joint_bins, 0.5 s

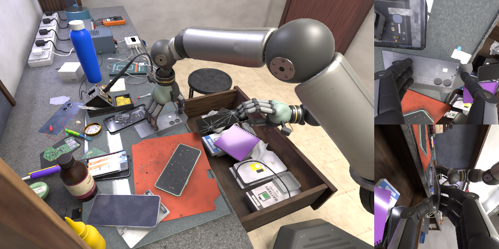R joints 76 -3 -88 96 -3 -24 77, 442 396 60, 24 97 -8, 2 8 100, 0, tips 0 -6 145, 23 12 144, 0 10 144, -23 6 147. L joints -35 146 -16 68 -39 61 -133, 522 640 18, 0 2 -100, 43 -90 -2, 99, tips 0 60 145, 23 -56 146, 0 -57 146, -23 -57 146. Torso joints 404. Camera -27 682 514, 70 -15 -70, -19 -98 2

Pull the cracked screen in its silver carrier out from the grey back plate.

128 128 128 128 128 128 128 1 128 128 128 128 128 128 128 128 128 128 128 128 128 130 130 130 127 127 130 125 128 110 128 128 135 128 128 136 128 128 135 128 128
